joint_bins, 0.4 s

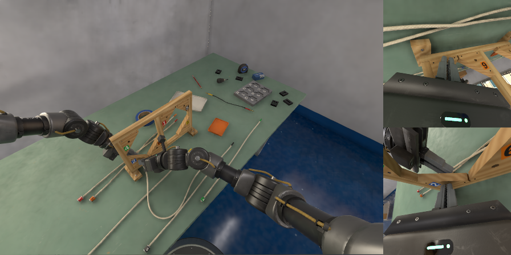R joints 34 -1 -63 78 -30 -28 -109, 476 213 80, 26 79 -55, 66 -57 -50, 4. L joints 79 45 -121 84 -26 26 -8, 515 258 64, -3 -61 -79, 62 -63 47, 5. Torso joints 852. Base. Head 0 50. Camera 127 0 724, 64 0 -77, 0 -100 0

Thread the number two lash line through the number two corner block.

128 128 128 128 128 128 128 55 128 128 128 128 128 128 128 0 128 128 128 128 128 128
